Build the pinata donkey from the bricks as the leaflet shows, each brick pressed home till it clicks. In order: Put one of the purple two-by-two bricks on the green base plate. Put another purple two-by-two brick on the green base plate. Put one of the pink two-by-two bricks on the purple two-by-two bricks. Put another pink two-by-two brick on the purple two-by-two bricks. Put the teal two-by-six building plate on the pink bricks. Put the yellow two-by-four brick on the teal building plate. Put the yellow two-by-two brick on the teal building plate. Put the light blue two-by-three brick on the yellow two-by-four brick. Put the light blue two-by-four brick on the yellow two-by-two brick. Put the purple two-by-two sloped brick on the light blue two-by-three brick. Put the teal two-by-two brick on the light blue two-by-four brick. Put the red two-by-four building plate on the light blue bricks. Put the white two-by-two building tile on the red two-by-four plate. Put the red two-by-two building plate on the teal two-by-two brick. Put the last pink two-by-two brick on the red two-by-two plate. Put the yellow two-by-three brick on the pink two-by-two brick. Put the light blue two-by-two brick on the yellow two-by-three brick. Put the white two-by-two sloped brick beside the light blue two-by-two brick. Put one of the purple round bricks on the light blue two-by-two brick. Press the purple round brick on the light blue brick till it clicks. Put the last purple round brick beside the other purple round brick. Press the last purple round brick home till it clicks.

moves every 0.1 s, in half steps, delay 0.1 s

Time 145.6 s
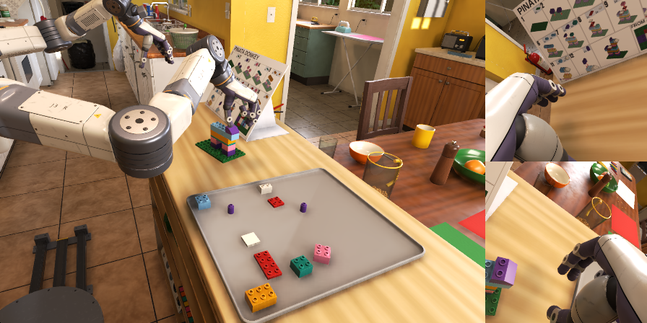C530 R500586455499600502594500534040t515519624i523574626m506575625r490540566l478539559e458560368 L425563528500600500431500428096t515512623i521394624m504394625r487393622l472396602e334546536

R535502397500544500500
R534504396500542500500
R535506395498542501500
R536508392497542499500
R536512392498542501500
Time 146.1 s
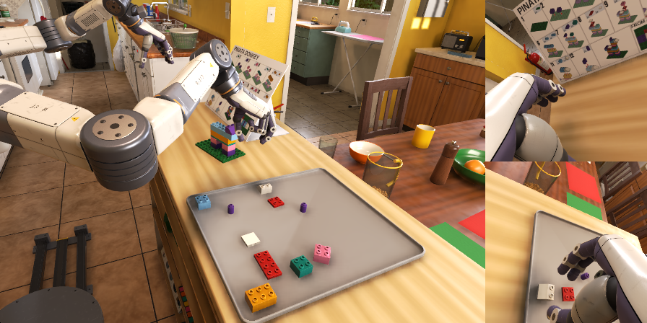C530 R508586430500600502600500499040t515519624i523574626m506575625r490540566l478539559e455557354 L425563528500600500431500428096t515512623i521394624m504394625r487393622l472396602e334546536

R536514392500542500500
R536516392500542500500
R536516392499542498500
R536520392498542501500
R536522392498542501500
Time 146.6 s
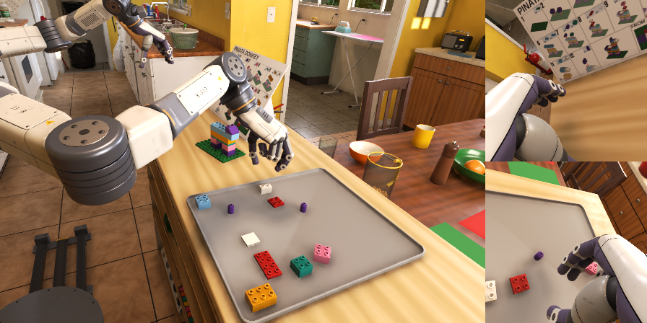C530 R517590404501600501594500465040t515519624i523574626m506575625r490540566l478539559e450555343 L425563528500600500431500428096t515512623i521394624m504394625r487393622l472396602e334546536

R534524393498542501500
R534526396499542498500
R533530398500544500500
R533532401498544501500
R533538406498544501500
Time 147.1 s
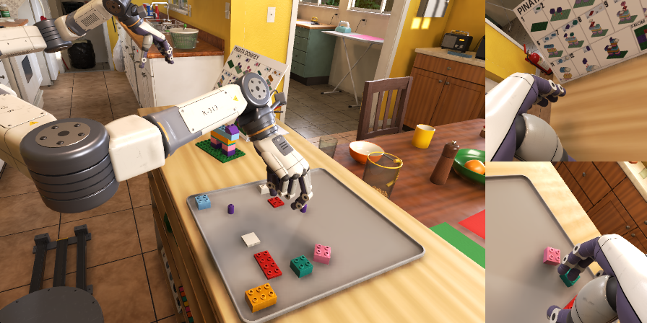C530 R525596380500600501576501435040t515519624i523574626m506575625r490540566l478539559e446553337 L424563528500600500431500428096t515512623i521394624m504394625r487393622l472396602e334546536

R530542412497542499500
R525548423499540498500
R522552435500538500500
R514550457500528500500e510506515
R509546474498518501500e507506514
